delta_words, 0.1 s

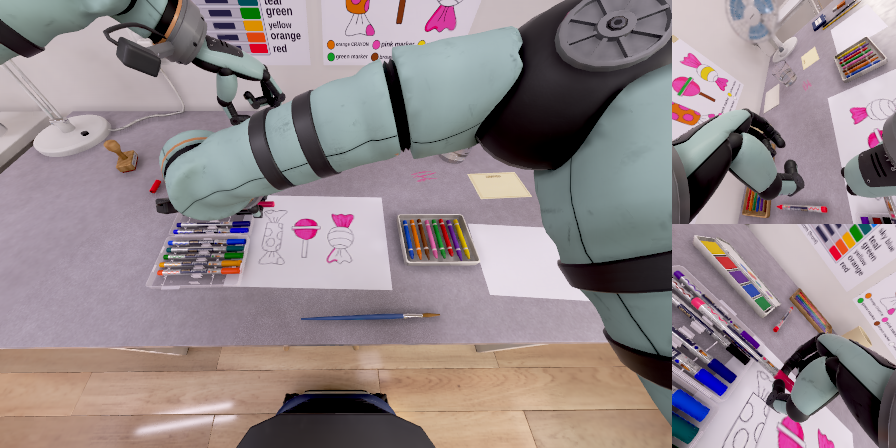R -139 344 268, 1 100 0, 4 0 100, 2, tips 15 28 90, 16 47 91, 6 38 52. L -121 208 333, 1 100 0, -86 1 -50, 11, tips 14 -23 90, 14 -56 92, 6 -37 62. Base. Head 0 33. Camera 390, 0 83 55, 100 0 0

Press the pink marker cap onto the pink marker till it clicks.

R away 1 tipaway 0 close 2t501507497i501494497m500500500 L down 1 away 1 open 1t500500500i500500500m500500500 B500542501
